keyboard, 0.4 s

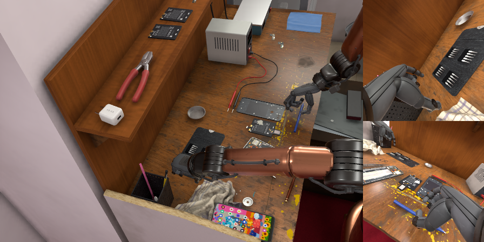R 266 938 851, -21 88 -42, -91 -3 40, 12, tips 14 22 91, 15 57 92, 5 37 62, -8 34 55. L -108 913 626, -12 99 10, 80 15 -58, 47, tips 13 2 104, 13 -80 105, 5 -37 62, -8 -34 55. Camera 962, -10 73 67, 99 13 0

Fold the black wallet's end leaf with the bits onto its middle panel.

R> a74 r34 s5 i3 e1 j3 z35 thumb -1 -15 11 index -1 14 12
